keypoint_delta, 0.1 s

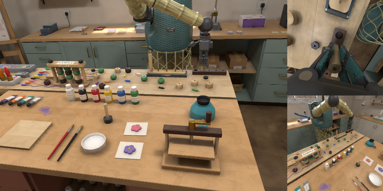R 336 545 1282, 0 100 -1, 20 1 98, 17. Base. Camera 1467, -4 51 86, 100 7 0

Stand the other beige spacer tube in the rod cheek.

R500493500503500516496500483 B500500500
